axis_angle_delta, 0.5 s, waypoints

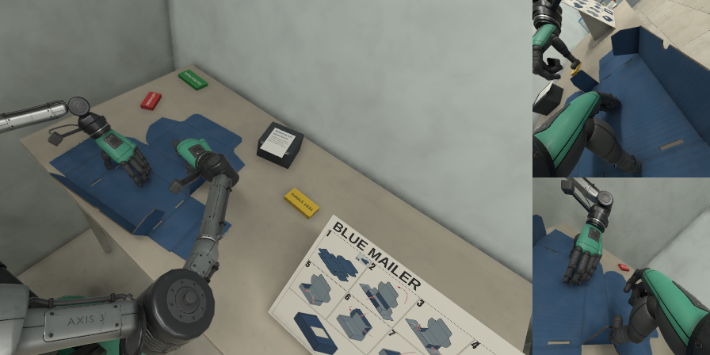R 560 -82 100, 16 36 -92, 33 86 39, 27, tips 16 18 106, 16 76 107, 6 44 74, -10 40 67, -21 39 60. L 477 81 15, 1 -3 -100, -9 99 -3, 96, tips 15 14 122, 21 -106 124, 4 -106 125, -13 -107 122, -28 -104 102. Base. Camera 136 -512 775, 59 25 -76, 52 -84 13

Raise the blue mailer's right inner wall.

right position: -3.2 -8.2 -1.3; rotation: -0.72 0.26 0.65 17.0; gripper: 2.8; thumb: 0.0 -0.2 0.0; index: 0.0 -0.1 0.0; middle: 0.0 0.0 -0.1; ring: 0.0 0.0 0.0; little: 0.0 -0.1 0.0
left position: -0.1 0.1 -2.1; rotation: 0.68 0.70 0.22 1.5; gripper: 9.0; thumb: -0.1 -0.6 0.1; index: 0.0 0.0 0.0; middle: -0.4 0.1 0.2
base: 0.0 0.0 0.0
